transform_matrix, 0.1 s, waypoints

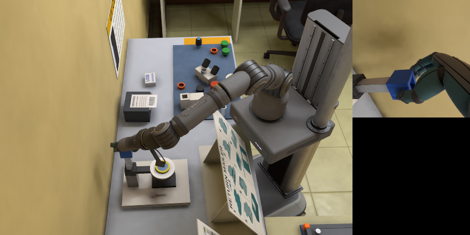R 656 -4 249, 0 -51 -86, 93 -32 18, 36, tips 13 13 105, 17 61 105, 3 61 105. Base. Camera 792 702 1225, -27 -59 -76, -89 45 -3
matrix: 0.367 0.930 -0.005 0.656 0.797 -0.317 -0.514 -0.004 -0.479 0.184 -0.858 0.249; gripper: 0.036; thumb: 0.013 0.013 0.105; index: 0.017 0.061 0.105; middle: 0.003 0.061 0.105
base: 0.000 0.000 0.000

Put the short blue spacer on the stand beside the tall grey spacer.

matrix: 0.372 0.928 0.006 0.656 0.799 -0.317 -0.511 -0.004 -0.473 0.195 -0.860 0.205; gripper: 0.022; thumb: 0.014 0.035 0.100; index: 0.017 0.047 0.102; middle: 0.003 0.054 0.103
base: 0.000 0.000 0.001
